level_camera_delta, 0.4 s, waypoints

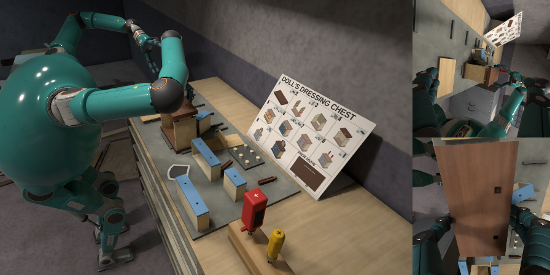R -120 498 899, 0 100 -1, 89 1 45, 94, tips 0 -58 146, 12 54 147, -12 54 147. L -229 438 1205, 60 48 -64, 31 -88 -37, 126, tips 0 84 140, 12 -83 141, -12 -83 142. Base. Camera 689, 0 60 80, 100 0 0

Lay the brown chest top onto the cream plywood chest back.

R500502501500500500485t500525500i500480500m500481500 L500500500t500500501i500500500m500500500 B500500500
